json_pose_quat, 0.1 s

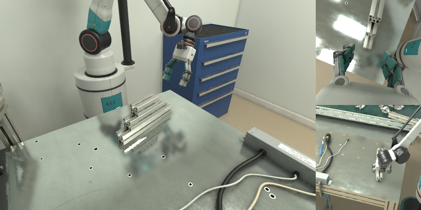R 441 207 156, 10 -47 -88, -98 -21 0, 86. Camera 1011 -310 505, -68 50 -54, 59 81 0
{"arm": {"position": [0.441, 0.207, 0.156], "rotation": [0.158, 0.753, -0.609, 0.193], "gripper": 0.086}}

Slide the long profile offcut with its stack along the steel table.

{"done": true}
